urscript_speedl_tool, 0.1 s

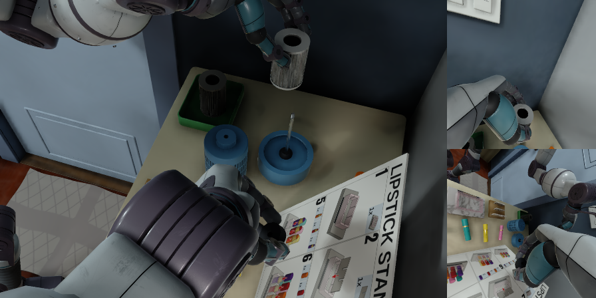R 54 527 244, 61 79 3, -33 22 92, 20, tips 21 38 153, 34 78 154, 9 79 154. L 103 519 570, 62 74 -27, -41 1 -91, 49, tips 22 -22 153, 33 -91 155, 9 -92 154. Base. Camera 785, 0 82 57, 100 0 0

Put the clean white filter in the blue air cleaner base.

speedl(in_tool([0.000, 0.000, 0.000, 0.00, 0.00, 0.00]), a=5) # right
rq_move(244) # right
set_thumb([0.000, 0.000, 0.000]) # right
set_index([0.000, 0.000, 0.000]) # right
set_middle([0.000, 0.000, 0.000]) # right
speedl(in_tool([0.029, 0.098, 0.064, -0.11, -0.01, 0.13]), a=5) # left
rq_move(182) # left
set_thumb([0.000, 0.000, 0.000]) # left
set_index([0.000, 0.000, 0.000]) # left
set_middle([0.000, 0.000, 0.000]) # left
set_base([0.000, 0.000, 0.00])
